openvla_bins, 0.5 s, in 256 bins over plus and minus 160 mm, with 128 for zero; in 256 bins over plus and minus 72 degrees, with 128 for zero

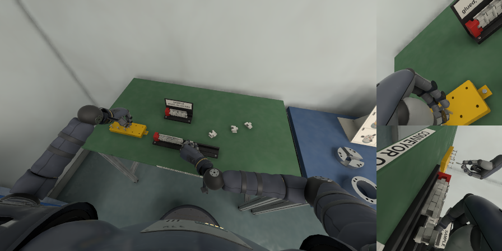R 12 91 665, 14 -47 87, -99 -15 7, 12, tips 15 26 125, 15 62 126, 7 44 66, -10 42 59, -21 41 53. L -308 -4 699, -4 57 82, -24 79 -56, 0, tips 16 -41 125, 24 -57 125, 6 -52 125, -10 -41 60, -22 -40 55. Base. Head 7 54. Camera 651, 0 -59 -81

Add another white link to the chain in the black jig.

129 128 135 128 128 128 0 128 128 128 128 128 128 128 128 128 128 128 128 128 128 128 128 128 128 128 128 128 0 128 128 128 128 128 128 128 128 128 128 128 128 128 128 128 128 128 128 128 128
